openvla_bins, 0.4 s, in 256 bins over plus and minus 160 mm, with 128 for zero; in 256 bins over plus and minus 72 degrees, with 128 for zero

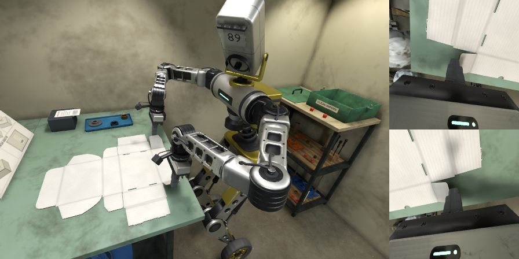R -205 16 988, -20 86 47, -36 -51 78, 0. L -75 196 713, -20 86 46, -38 -50 78, 0. Base. Camera 599, 7 -85 -52

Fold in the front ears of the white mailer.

143 133 90 127 128 128 0 115 94 148 129 128 128 0 128 128 128
